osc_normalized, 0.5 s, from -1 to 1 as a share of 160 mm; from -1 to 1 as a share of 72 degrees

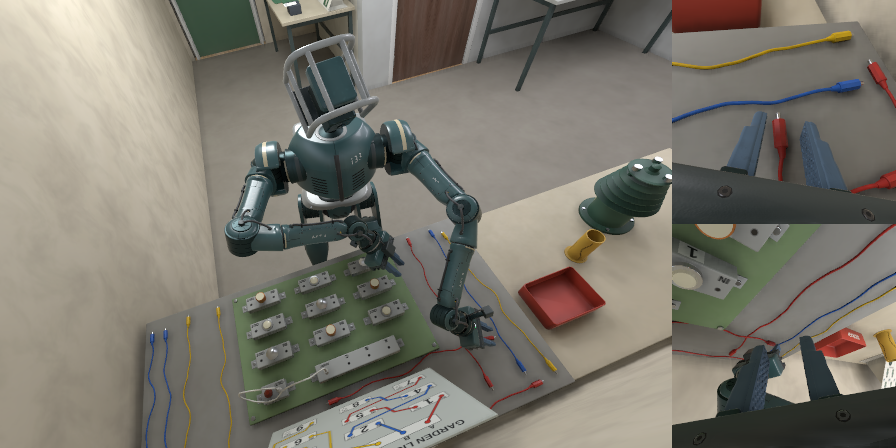R 408 130 160, 32 57 -76, -87 49 0, 30. L 624 361 32, 20 73 -65, 96 -27 0, 33. Base. Camera 825 -59 1005, -60 2 -80, 16 98 -9

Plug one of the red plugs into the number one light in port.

[0.000, 0.000, 0.000, 0.000, 0.000, 0.000, 0.45, -0.002, 0.000, -0.103, 0.000, 0.000, 0.000, 0.40, 0.000, 0.000, 0.000]
